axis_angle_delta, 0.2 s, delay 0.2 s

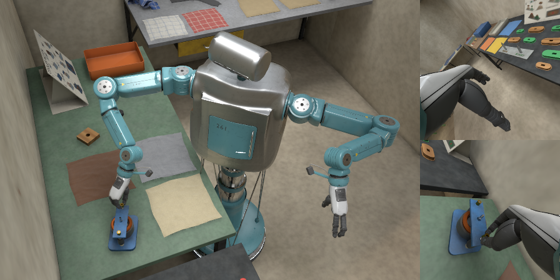R 470 -344 130, 0 0 -100, 96 -28 0, 2, tips 16 35 124, 16 58 126, 6 45 63. L 400 430 332, 0 0 -100, -88 -47 0, 96, tips 15 12 123, 21 -106 124, 4 -106 125. Base. Camera 1245 240 1512, -65 -19 -73, -32 95 3

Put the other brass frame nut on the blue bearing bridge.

right position: 0.0 -0.1 -0.2; gripper: 0.0; thumb: 0.2 1.4 -0.5; index: 0.3 -1.4 -0.5; middle: 0.0 0.0 0.0
base: 0.0 0.0 0.0
